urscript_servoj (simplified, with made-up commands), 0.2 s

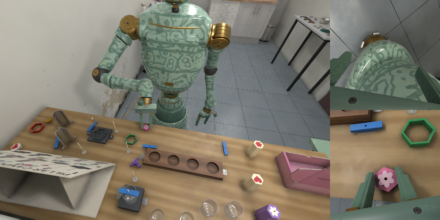R joints 50 32 -79 120 40 -97 -80, 449 -72 862, 63 14 -77, 22 -97 0, 35. L joints -26 2 16 48 109 -30 123, 39 289 473, 39 -18 -90, 61 -68 40, 110. Torso joints 337. Base. Camera 931 103 1522, -68 -11 -72, -18 98 3
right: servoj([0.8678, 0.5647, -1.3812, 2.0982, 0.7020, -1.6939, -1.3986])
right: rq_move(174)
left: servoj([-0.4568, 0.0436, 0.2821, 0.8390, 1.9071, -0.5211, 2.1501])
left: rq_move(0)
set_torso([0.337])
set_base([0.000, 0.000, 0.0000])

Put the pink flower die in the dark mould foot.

right: servoj([0.8793, 0.5687, -1.3662, 2.1227, 0.7360, -1.7262, -1.3923])
right: rq_move(197)
set_base([0.000, 0.000, -0.0001])
